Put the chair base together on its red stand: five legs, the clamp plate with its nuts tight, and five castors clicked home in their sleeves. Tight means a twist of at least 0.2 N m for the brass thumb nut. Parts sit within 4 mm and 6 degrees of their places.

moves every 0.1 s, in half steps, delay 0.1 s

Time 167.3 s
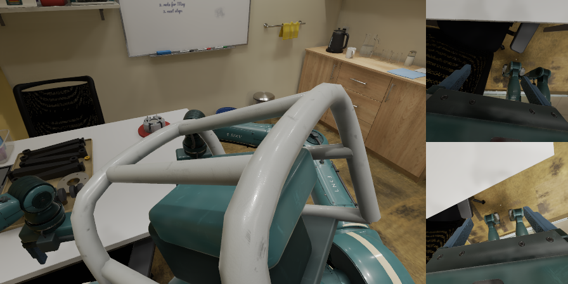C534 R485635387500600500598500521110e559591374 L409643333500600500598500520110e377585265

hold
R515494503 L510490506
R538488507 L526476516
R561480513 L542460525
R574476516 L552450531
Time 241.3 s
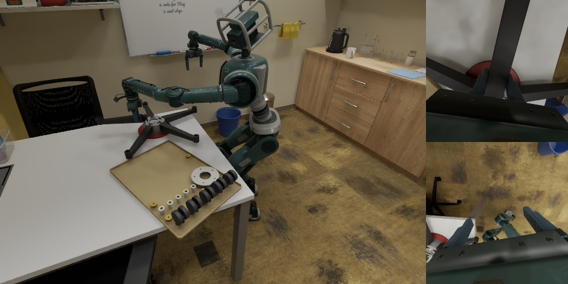C534 R464630679500600500575500566110e530601707 L388668554501600500492500600036e453615517

L500498500
L500490500
L498488501
hold
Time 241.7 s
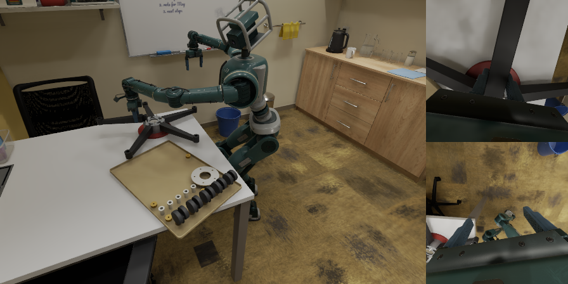C534 R464630679500600500575500566110e529601707 L388667554500600500492500600036e453615516

hold
hold
hold
L501504502500500504500
L500510504501500506500
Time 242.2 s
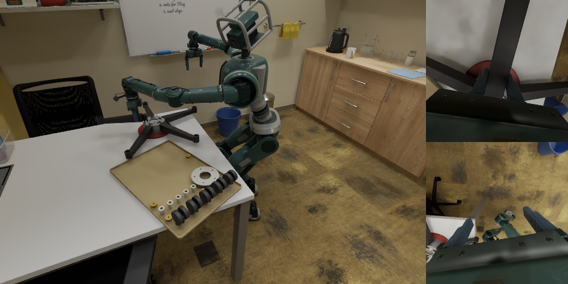C534 R464630679500600500575500566110e529601707 L388667554500600500492500600036e453615516

hold
L498504501
hold
hold
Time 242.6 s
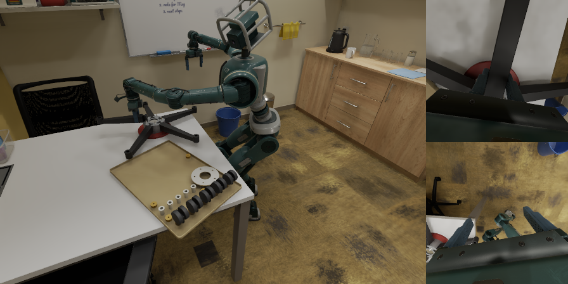C534 R464630679500600500575500566110e529601707 L388668555499600500492499600036e453616515

L498488501
L500478500
L500480500
hold
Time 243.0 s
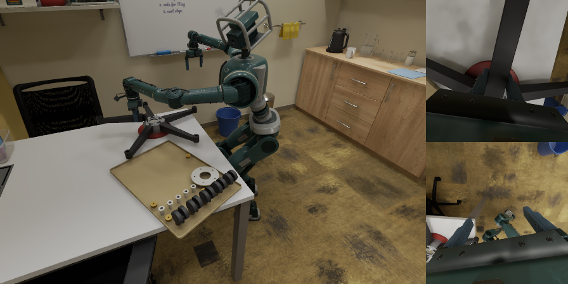C534 R464630679500600500575500566110e529601707 L388666555498600500492499600036e453615514

hold
L498498501
hold
hold
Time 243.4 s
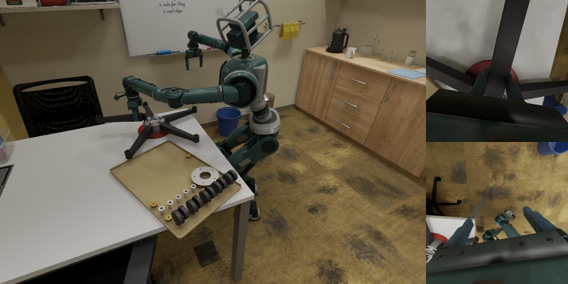C534 R464630679500600500575500566110e529601707 L388666555498600500492499600036e453615515

hold
L500504500
L502510499
L502514499
L499512498
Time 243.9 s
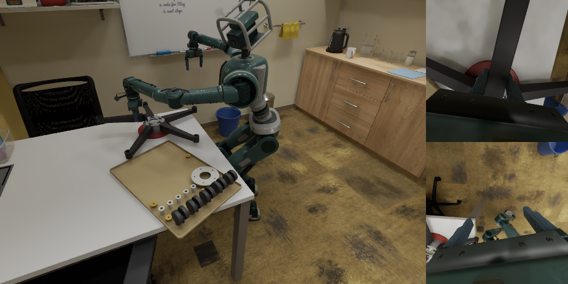C534 R464630679500600500575500566110e529601707 L388668555498600501492499600036e453616514

Le499498498
L498502501
hold
hold
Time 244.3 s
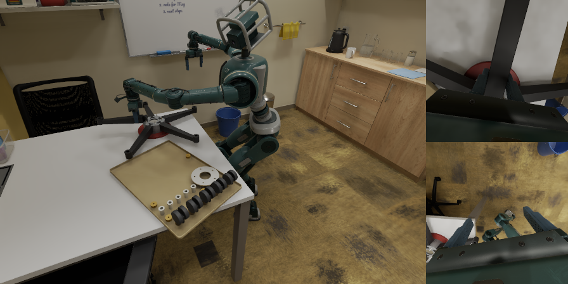C534 R464630679500600500575500566110e529601707 L388669555498600501492499600036e453616515

hold
L500512500
L500526500
L499534498
L497532499
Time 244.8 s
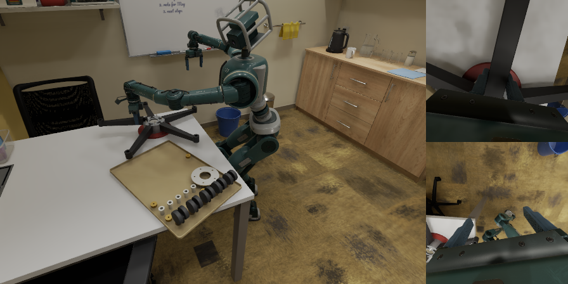C534 R464630679500600500575500566110e529601707 L388674555498600501492499600036e453618515

L498526501
L498518501499500503500
L500508500
L499502498
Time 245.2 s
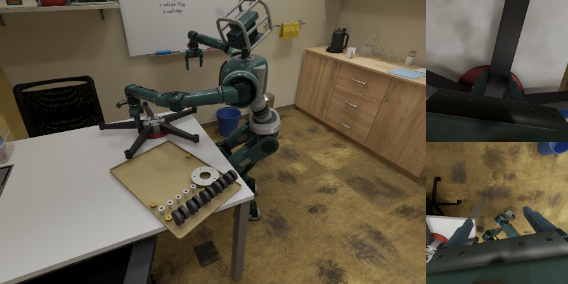C534 R464630679500600500575500566110e529601707 L388677555498600500492499600036e453620515

hold
hold
L498502501500500500510
hold
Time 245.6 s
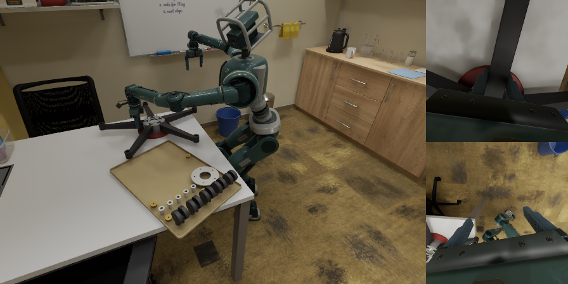C534 R464630679500600500575500566110e529601707 L388678555499600500492499600039e453620516

hold
L499500498
L501498497
L500490500
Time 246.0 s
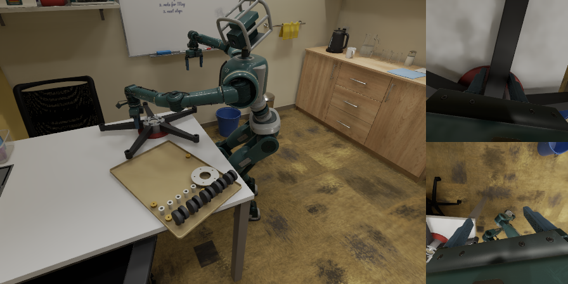C534 R464630679500600500575500566110e529601707 L388678555498600500492499600046e453620515

L500480500
L504462498
L512446489500496500500
L531428468500490500500e503474428
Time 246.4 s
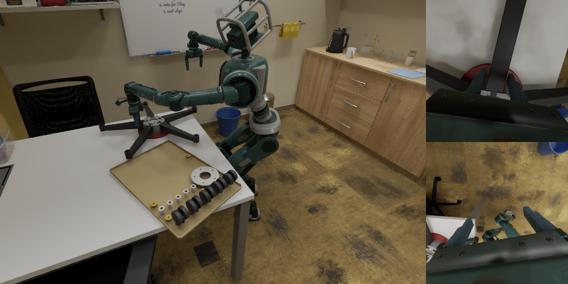C534 R464630679500600500575500566110e529601707 L389670554498600500491500600046e453618512

L553422441500484500500e509478396
L574440417501478497500e526490372
L588468405501472497500
L593496398501470497500
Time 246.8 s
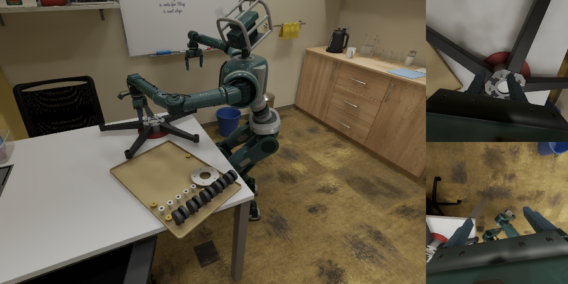C534 R464630679500600500575500566110e529601707 L402658538497600500476499597046e458615487

L593510398501470497500
L593516398500470496500
L593518398500470496503
L593518398501470497500
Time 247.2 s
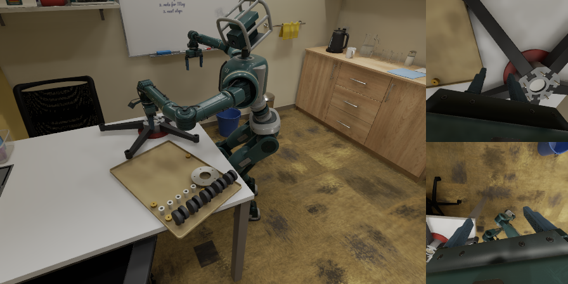C534 R464630679500600500575500566110e529601707 L424660514498600500454499589049e474619463

L595518397501470497500
L593518398501470497500
L593518398501470497500
L593518398501470497500
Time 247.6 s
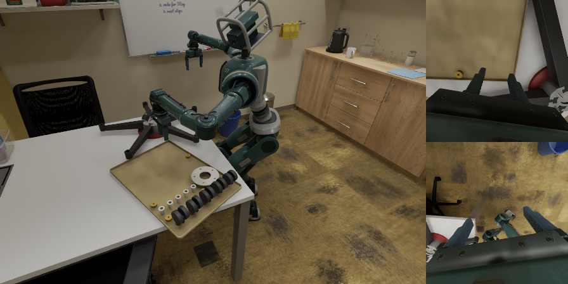C534 R464630679500600500575500566110e529601707 L443664493499600500436499577049e498616446

L593518398501470497500
L593518398501470497500
L593516398499470498500
L591516398500470500500e632440499
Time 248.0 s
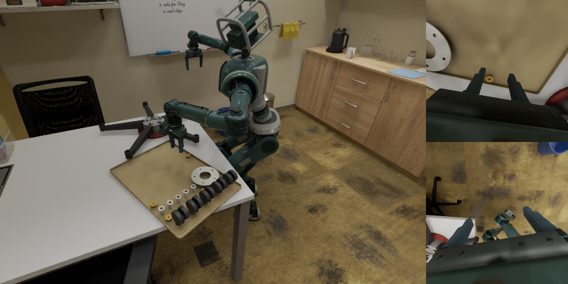C534 R464630679500600500575500566110e529601707 L460667474500600500423500564049e526604438

L590518399500470500500e623448511
L580524411502474499500
L566530427502478499500
L541530454499486498500
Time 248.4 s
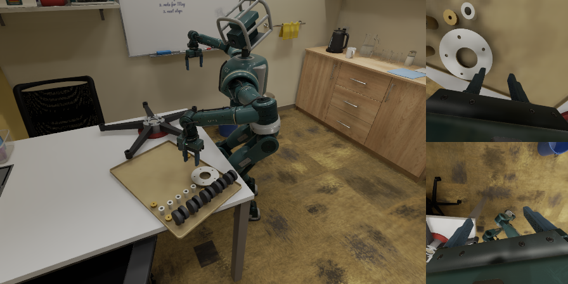C534 R464630679500600500575500566110e530601707 L477673454500600501411499546049e548595441

L519524476
L506516490
L501506497500498500500
hold
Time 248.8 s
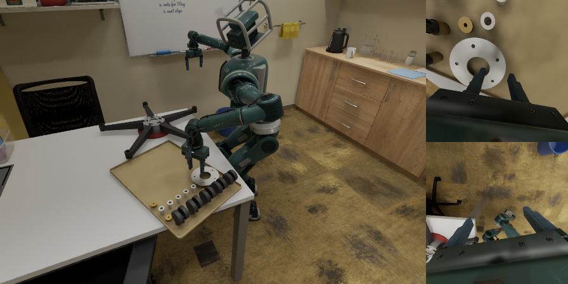C534 R464630679500600500575500566110e530601707 L479675452500600500411500545049e549594442

hold
hold
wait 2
L500518500
L501534502500502500500
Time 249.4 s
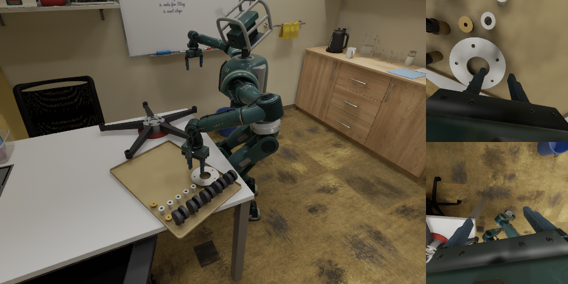C534 R464630679500600500575500566110e530601707 L479676452500600500411500545049e548594442

L500530500
hold
hold
L502498499500500500468
hold
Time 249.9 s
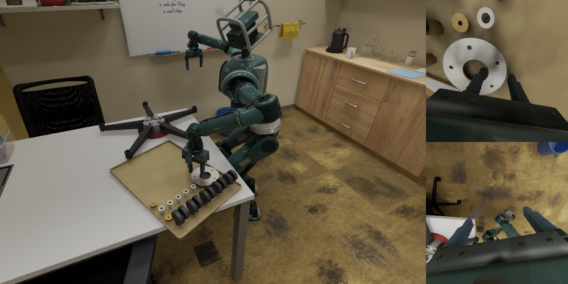C534 R464630679500600500575500566110e530601707 L479680452500600500411500546049e547594441

L500500500
hold
hold
hold
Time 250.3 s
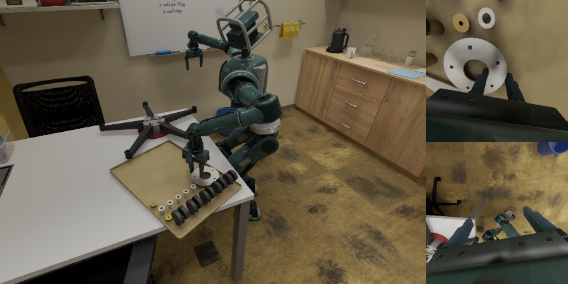C534 R464630679500600500575500566110e530601707 L479680452500600500411500546037e547594441

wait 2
L499488503
L497474506
L485458523500504500500
L469450548500508500500
L448456579499514498500
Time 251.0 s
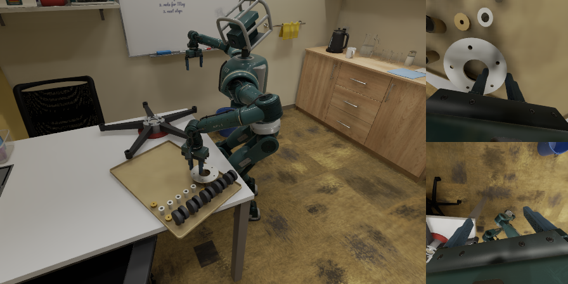C534 R464630679500600500575500566110e530601707 L477674455500600500412500547037e546595441

L434468604499520498500
L425476616500522500500
L423478617500522500500
L424478618500520500500
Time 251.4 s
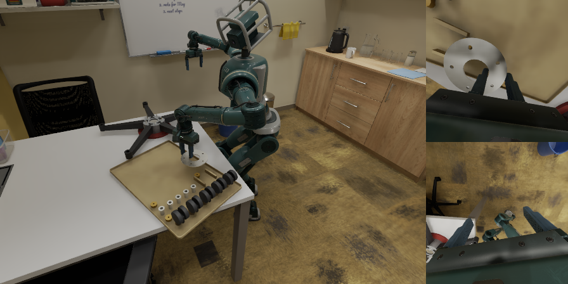C534 R464630679500600500575500566110e529601707 L463668477500600500419500559037e524605438

L424478618500520500500
L424478618500522500500e357550545
L424478618500522500500
L423478617498522501500
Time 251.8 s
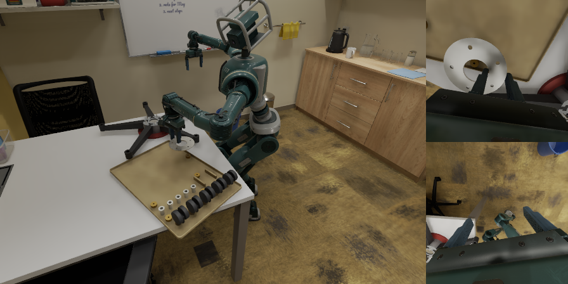C534 R464630679500600500575500566110e529601706 L447663501500600500429500570037e494616447

L424478618500520500500
L424478618500520500500
L424478618500522500500
L424480618499522503500
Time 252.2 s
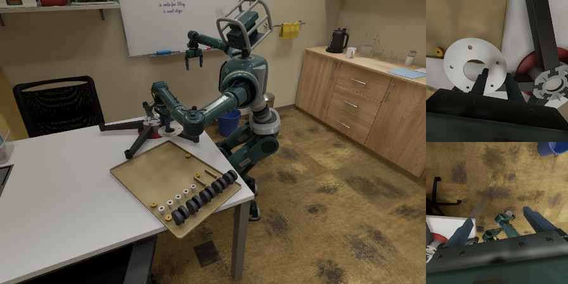C534 R464630679500600500575500566110e529601706 L432659526501600500440500580037e470620468

L424484618499520503500
L422490619501520502500e437480621
L425498616501520502500
L434508602501518502500
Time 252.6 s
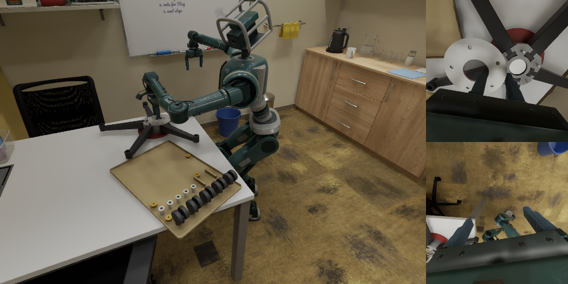C534 R464630679500600500575500566110e529601706 L416657551500600500452500588037e456617493

L448520581500516500500
L464524548501510502500
L482524521
L493516504
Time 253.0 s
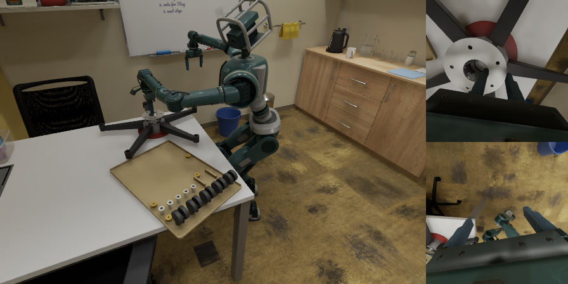C534 R464630679500600500575500566110e529601707 L407661566500600500461500592037e453617508

hold
hold
L502498499497500499500
hold
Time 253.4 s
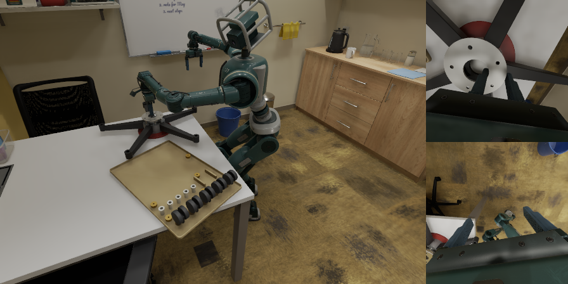C534 R464630679500600500575500566110e529601707 L406662566500600501461499592037e453617508

L500498500
hold
hold
L500504500502500499500
L503510501504502498500
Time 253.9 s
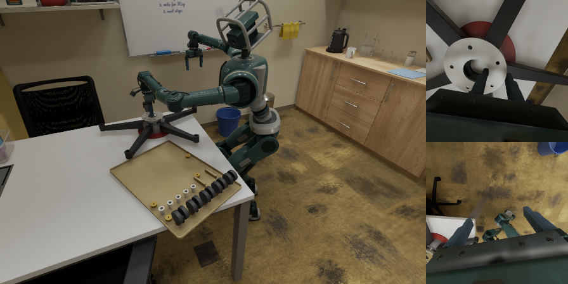C534 R464630679500600500575500566110e529601707 L406663566500600500461500592037e453617508

L503514501
L503512501
L500508500
L500502500
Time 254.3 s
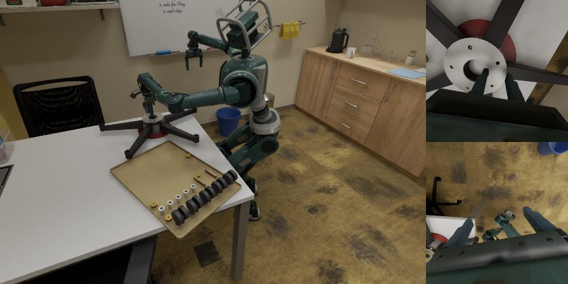C534 R464630679500600500575500566110e529601707 L407666567501600502461499592037e454619508

hold
hold
L500502500
L500508500
L500512500
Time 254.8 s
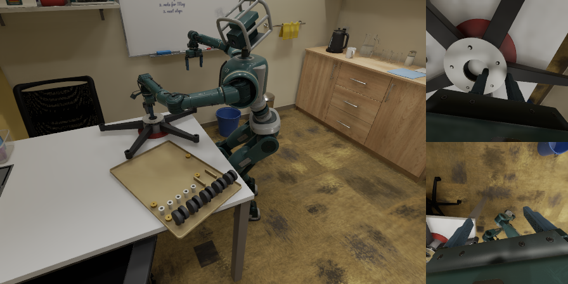C534 R464630679500600500575500566110e529601707 L407667567501600502462499592037e454620508

L500512500
hold
hold
hold
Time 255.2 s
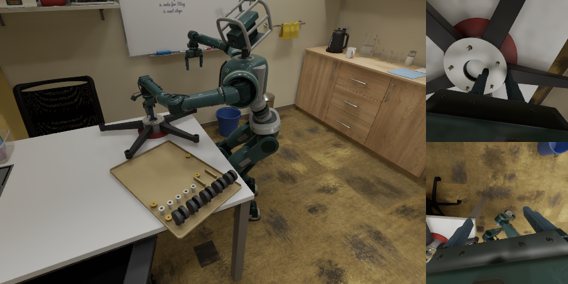C534 R464630679500600500575500566110e529601707 L407668567501600502461499592037e454620508

L500500500500500500510
hold
hold
hold
L502500499
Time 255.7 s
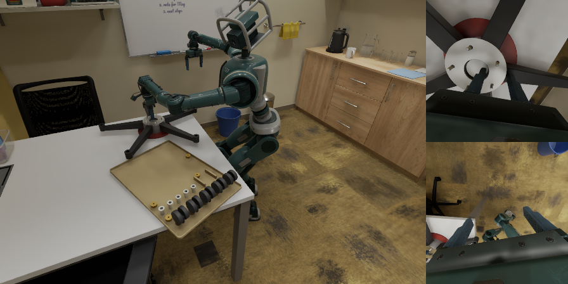C534 R464630679500600500575500566110e529601707 L406668567501600502461499592047e454620508

L502488499
L503476496
L512458485500498500500
L527450466500494500497e505480453
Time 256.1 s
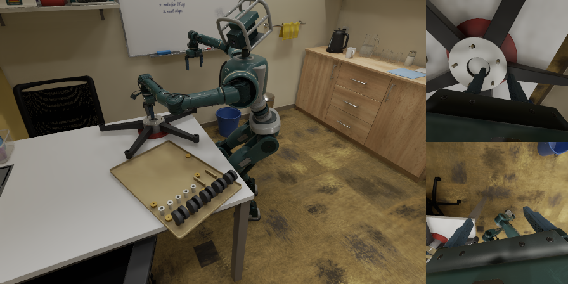C534 R464630679500600500575500566110e529601707 L408664565501600502461499592047e454619506

L548458437500492500500e517488415
L568478413499490498500
L576500400499488498500
L580514393499486498496
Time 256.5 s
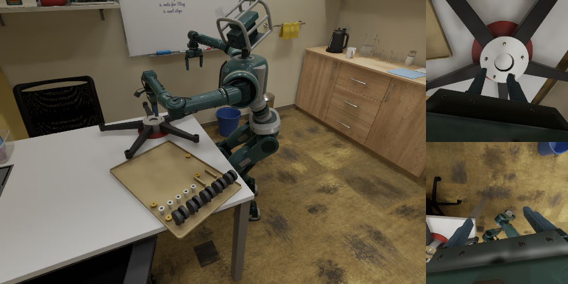C534 R464630679500600500575500566110e529601707 L420658549500600502455498589044e459619486

L582524392499486498500
L582528392499488498497
L582528394499488498500
L582528394499486498500
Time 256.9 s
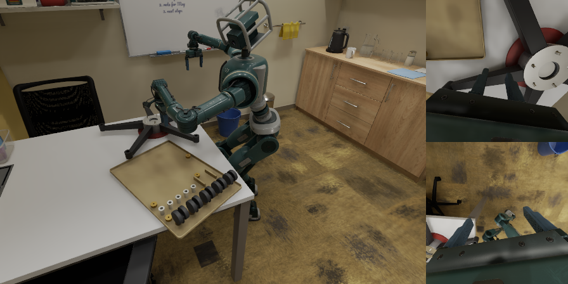C534 R464630679500600500575500566110e529601707 L436663527499600501447499585037e475622463

L582528392499486498500
L582528392499486498500
L582528392499486498500
L579528396499488498497
